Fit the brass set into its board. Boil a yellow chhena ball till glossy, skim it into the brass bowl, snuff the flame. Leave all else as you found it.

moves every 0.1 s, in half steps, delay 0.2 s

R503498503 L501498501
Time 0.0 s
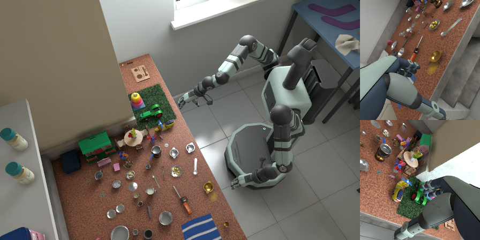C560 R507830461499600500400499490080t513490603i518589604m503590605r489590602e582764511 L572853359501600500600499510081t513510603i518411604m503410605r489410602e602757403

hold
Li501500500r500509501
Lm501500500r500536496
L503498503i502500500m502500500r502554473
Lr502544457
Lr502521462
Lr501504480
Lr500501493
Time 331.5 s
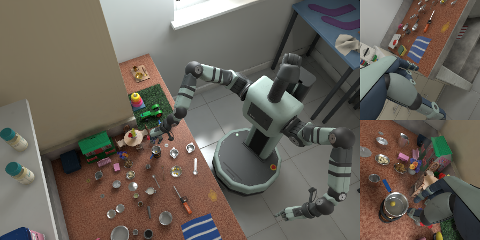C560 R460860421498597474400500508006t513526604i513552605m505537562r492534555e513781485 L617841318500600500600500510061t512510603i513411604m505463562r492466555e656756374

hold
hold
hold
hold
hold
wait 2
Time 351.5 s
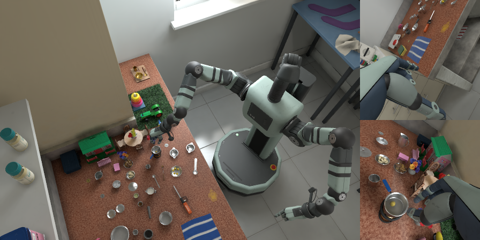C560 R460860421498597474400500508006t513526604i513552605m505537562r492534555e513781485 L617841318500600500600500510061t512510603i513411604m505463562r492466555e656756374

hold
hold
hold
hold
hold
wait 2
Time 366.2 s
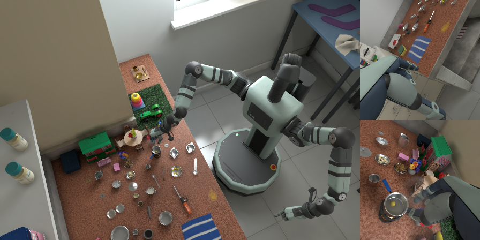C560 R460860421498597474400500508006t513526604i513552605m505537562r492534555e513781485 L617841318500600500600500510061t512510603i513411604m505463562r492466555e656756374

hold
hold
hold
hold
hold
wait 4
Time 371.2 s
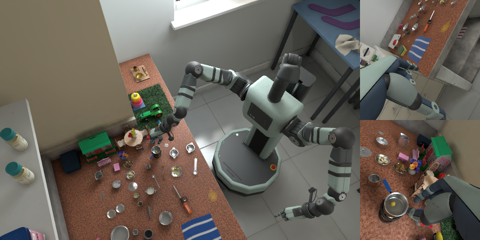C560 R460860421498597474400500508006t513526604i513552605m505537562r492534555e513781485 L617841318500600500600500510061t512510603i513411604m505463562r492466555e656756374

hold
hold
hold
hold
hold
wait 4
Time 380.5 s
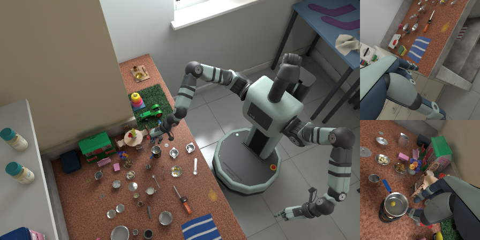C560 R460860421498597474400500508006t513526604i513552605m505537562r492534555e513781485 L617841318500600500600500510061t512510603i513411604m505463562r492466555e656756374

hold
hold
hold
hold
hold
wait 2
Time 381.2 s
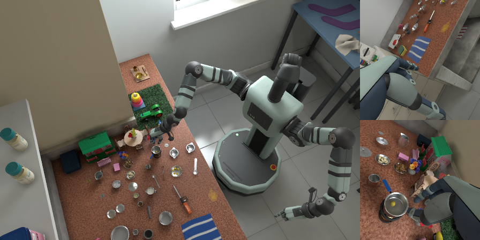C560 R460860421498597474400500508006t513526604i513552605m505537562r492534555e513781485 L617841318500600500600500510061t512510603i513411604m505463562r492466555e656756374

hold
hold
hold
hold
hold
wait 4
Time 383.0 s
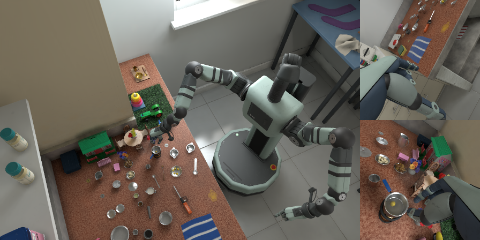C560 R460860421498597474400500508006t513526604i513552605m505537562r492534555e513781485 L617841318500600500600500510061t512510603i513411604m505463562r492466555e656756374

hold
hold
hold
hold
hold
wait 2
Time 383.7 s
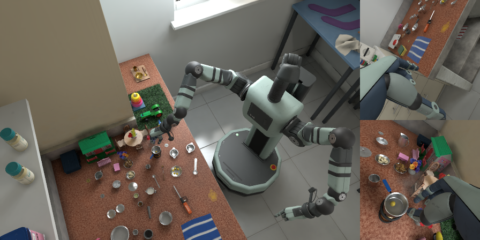C560 R460860421498597474400500508006t513526604i513552605m505537562r492534555e513781485 L617841318500600500600500510061t512510603i513411604m505463562r492466555e656756374

hold
hold
hold
hold
hold
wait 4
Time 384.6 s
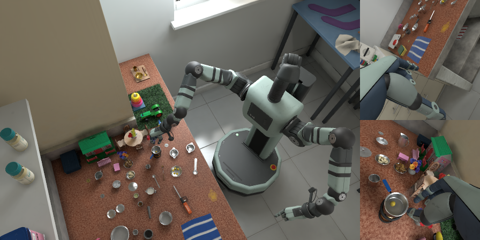C560 R460860421498597474400500508006t513526604i513552605m505537562r492534555e513781485 L617841318500600500600500510061t512510603i513411604m505463562r492466555e656756374

hold
hold
hold
hold
hold
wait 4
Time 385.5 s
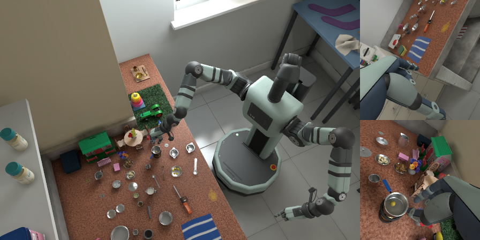C560 R460860421498597474400500508006t513526604i513552605m505537562r492534555e513781485 L617841318500600500600500510061t512510603i513411604m505463562r492466555e656756374

hold
hold
hold
hold
hold
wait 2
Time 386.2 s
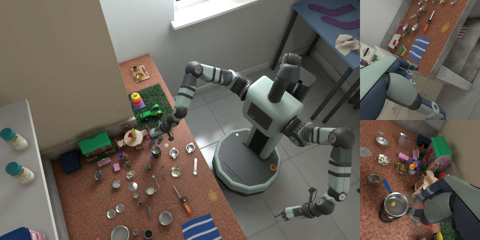C560 R460860421498597474400500508006t513526604i513552605m505537562r492534555e513781485 L617841318500600500600500510061t512510603i513411604m505463562r492466555e656756374

hold
hold
hold
hold
hold
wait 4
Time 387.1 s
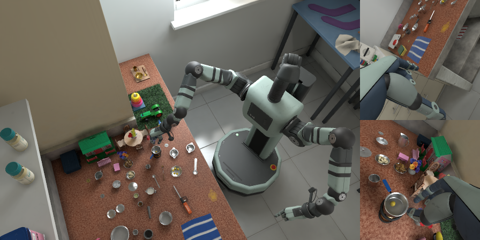C560 R460860421498597474400500508006t513526604i513552605m505537562r492534555e513781485 L617841318500600500600500510061t512510603i513411604m505463562r492466555e656756374

hold
hold
hold
hold
hold
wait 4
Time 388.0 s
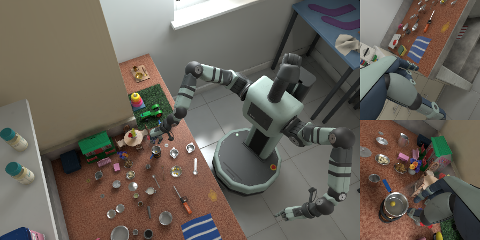C560 R460860421498597474400500508006t513526604i513552605m505537562r492534555e513781485 L617841318500600500600500510061t512510603i513411604m505463562r492466555e656756374

hold
hold
hold
hold
hold
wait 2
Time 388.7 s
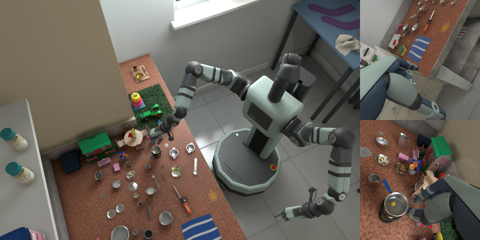C560 R460860421498597474400500508006t513526604i513552605m505537562r492534555e513781485 L617841318500600500600500510061t512510603i513411604m505463562r492466555e656756374

hold
hold
hold
hold
hold
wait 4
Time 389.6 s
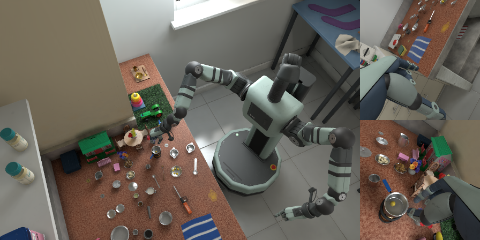C560 R460860421498597474400500508006t513526604i513552605m505537562r492534555e513781485 L617841318500600500600500510061t512510603i513411604m505463562r492466555e656756374

hold
hold
hold
hold
hold
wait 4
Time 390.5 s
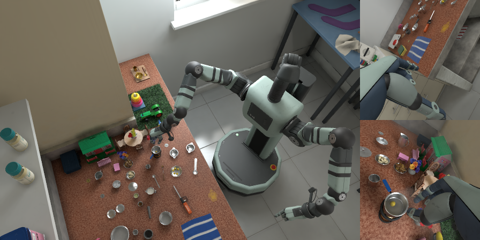C560 R460860421498597474400500508006t513526604i513552605m505537562r492534555e513781485 L617841318500600500600500510061t512510603i513411604m505463562r492466555e656756374

hold
hold
hold
hold
hold
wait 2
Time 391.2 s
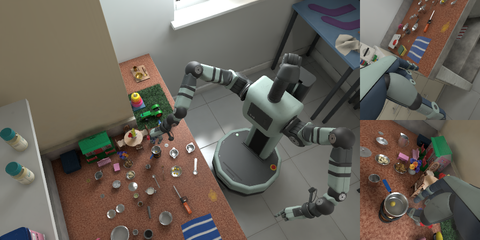C560 R460860421498597474400500508006t513526604i513552605m505537562r492534555e513781485 L617841318500600500600500510061t512510603i513411604m505463562r492466555e656756374

hold
hold
hold
hold
hold
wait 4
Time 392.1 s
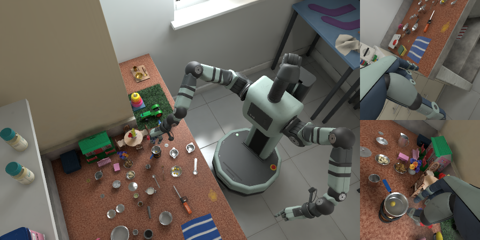C560 R460860421498597474400500508006t513526604i513552605m505537562r492534555e513781485 L617841318500600500600500510061t512510603i513411604m505463562r492466555e656756374

hold
hold
hold
hold
hold
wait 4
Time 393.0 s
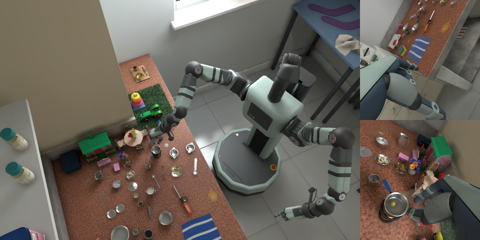C560 R460860421498597474400500508006t513526604i513552605m505537562r492534555e513781485 L617841318500600500600500510061t512510603i513411604m505463562r492466555e656756374

hold
hold
hold
hold
hold
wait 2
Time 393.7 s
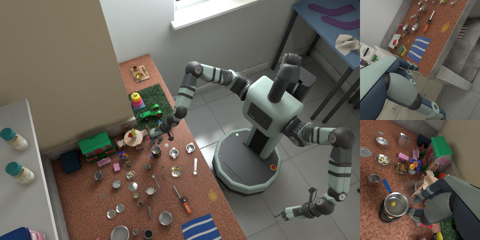C560 R460860421498597474400500508006t513526604i513552605m505537562r492534555e513781485 L617841318500600500600500510061t512510603i513411604m505463562r492466555e656756374

hold
hold
hold
hold
hold
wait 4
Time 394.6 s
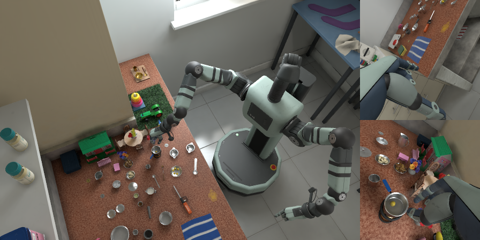C560 R460860421498597474400500508006t513526604i513552605m505537562r492534555e513781485 L617841318500600500600500510061t512510603i513411604m505463562r492466555e656756374

hold
hold
hold
hold
hold
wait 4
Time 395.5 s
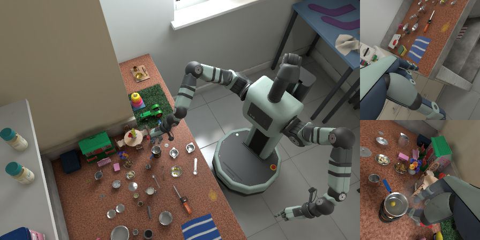C560 R460860421498597474400500508006t513526604i513552605m505537562r492534555e513781485 L617841318500600500600500510061t512510603i513411604m505463562r492466555e656756374

hold
hold
hold
hold
hold
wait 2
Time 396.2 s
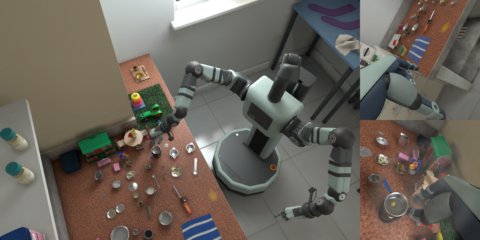C560 R460860421498597474400500508006t513526604i513552605m505537562r492534555e513781485 L617841318500600500600500510061t512510603i513411604m505463562r492466555e656756374

hold
hold
hold
hold
hold
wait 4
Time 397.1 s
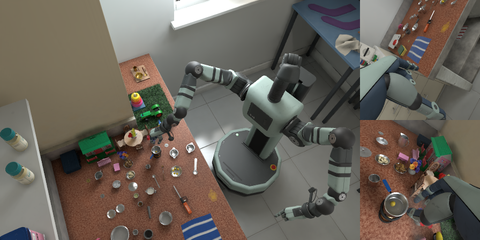C560 R460860421498597474400500508006t513526604i513552605m505537562r492534555e513781485 L617841318500600500600500510061t512510603i513411604m505463562r492466555e656756374

hold
hold
hold
hold
hold
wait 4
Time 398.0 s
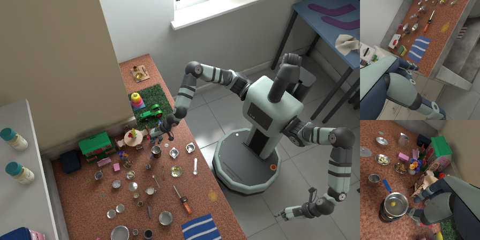C560 R460860421498597474400500508006t513526604i513552605m505537562r492534555e513781485 L617841318500600500600500510061t512510603i513411604m505463562r492466555e656756374

hold
hold
hold
hold
hold
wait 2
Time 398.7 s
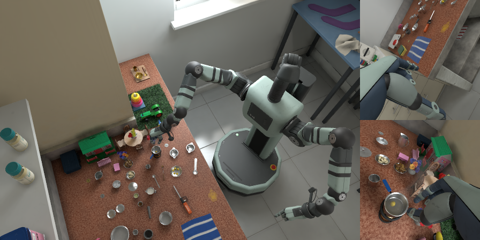C560 R460860421498597474400500508006t513526604i513552605m505537562r492534555e513781485 L617841318500600500600500510061t512510603i513411604m505463562r492466555e656756374

hold
hold
hold
hold
hold
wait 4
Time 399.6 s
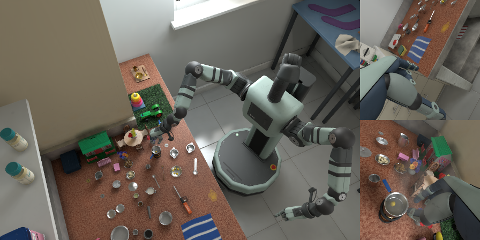C560 R460860421498597474400500508006t513526604i513552605m505537562r492534555e513781485 L617841318500600500600500510061t512510603i513411604m505463562r492466555e656756374

hold
hold
hold
hold
hold
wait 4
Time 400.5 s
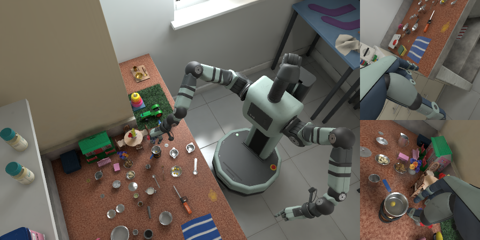C560 R460860421498597474400500508006t513526604i513552605m505537562r492534555e513781485 L617841318500600500600500510061t512510603i513411604m505463562r492466555e656756374

hold
hold
hold
hold
hold
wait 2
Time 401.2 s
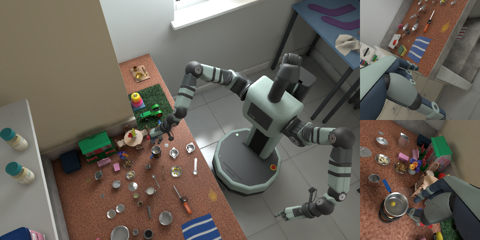C560 R460860421498597474400500508006t513526604i513552605m505537562r492534555e513781485 L617841318500600500600500510061t512510603i513411604m505463562r492466555e656756374

hold
hold
hold
hold
hold
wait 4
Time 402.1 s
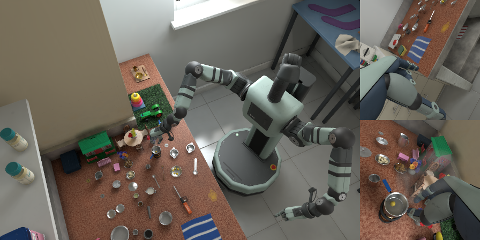C560 R460860421498597474400500508006t513526604i513552605m505537562r492534555e513781485 L617841318500600500600500510061t512510603i513411604m505463562r492466555e656756374

hold
hold
hold
hold
hold
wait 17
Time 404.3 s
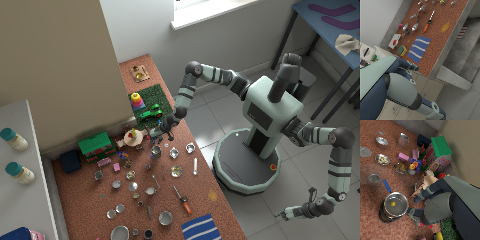C560 R460860421498597474400500508006t513526604i513552605m505537562r492534555e513781485 L617841318500600500600500510061t512510603i513411604m505463562r492466555e656756374

hold
hold
hold
hold
hold
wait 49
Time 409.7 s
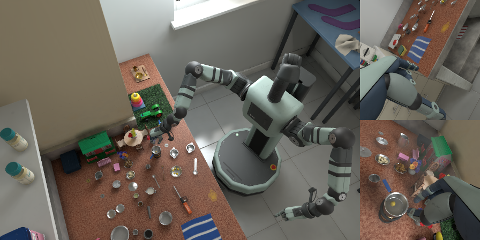C560 R460860421498597474400500508006t513526604i513552605m505537562r492534555e513781485 L617841318500600500600500510061t512510603i513411604m505463562r492466555e656756374

hold
hold
hold
hold
hold
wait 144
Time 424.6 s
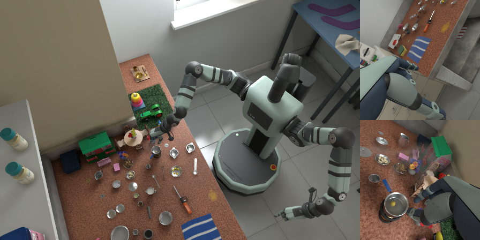C560 R460860421498597474400500508006t513526604i513552605m505537562r492534555e513781485 L617841318500600500600500510061t512510603i513411604m505463562r492466555e656756374

hold
hold
hold
hold
hold
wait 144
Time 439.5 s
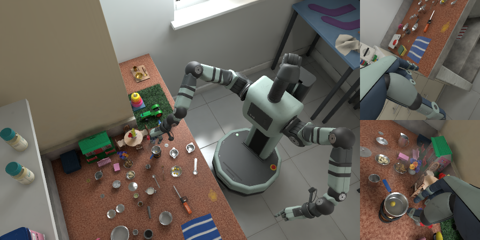C560 R460860421498597474400500508006t513526604i513552605m505537562r492534555e513781485 L617841318500600500600500510061t512510603i513411604m505463562r492466555e656756374

hold
hold
hold
hold
hold
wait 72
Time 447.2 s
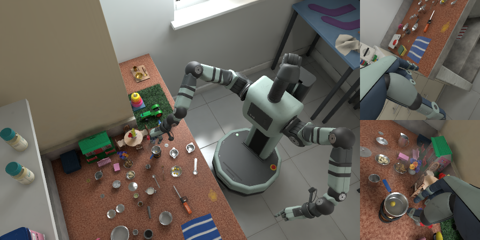C560 R460860421498597474400500508006t513526604i513552605m505537562r492534555e513781485 L617841318500600500600500510061t512510603i513411604m505463562r492466555e656756374

hold
hold
hold
hold
hold
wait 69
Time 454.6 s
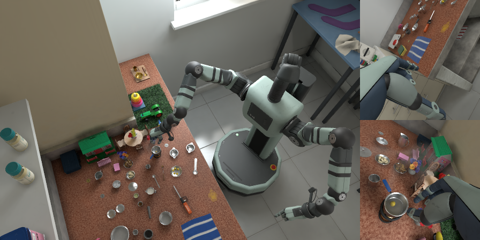C560 R460860421498597474400500508006t513526604i513552605m505537562r492534555e513781485 L617841318500600500600500510061t512510603i513411604m505463562r492466555e656756374

hold
hold
hold
hold
hold
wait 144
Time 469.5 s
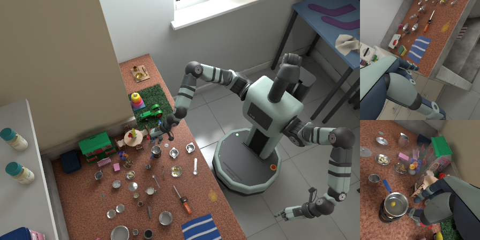C560 R460860421498597474400500508006t513526604i513552605m505537562r492534555e513781485 L617841318500600500600500510061t512510603i513411604m505463562r492466555e656756374

hold
hold
hold
hold
hold
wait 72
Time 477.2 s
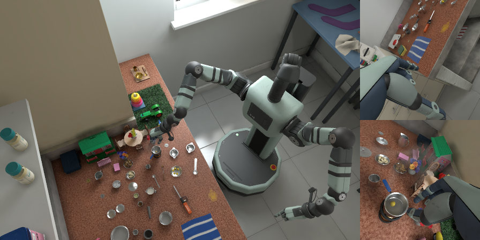C560 R460860421498597474400500508006t513526604i513552605m505537562r492534555e513781485 L617841318500600500600500510061t512510603i513411604m505463562r492466555e656756374

hold
hold
hold
hold
hold
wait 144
